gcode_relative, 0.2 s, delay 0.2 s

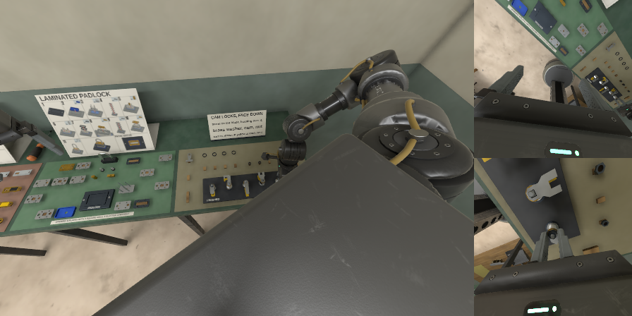R 269 -391 55, 0 0 -100, 78 -63 0, 19. L 549 228 406, 0 0 -100, 0 -100 0, 110. Head -36 58. Camera 107 -41 745, 43 -31 -85, -58 -81 0

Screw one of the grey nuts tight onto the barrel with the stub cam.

T1 G91 G1 X-0.4 Y0.9 Z-0.4 A-0.2 B0.1 C0.0 S1.5
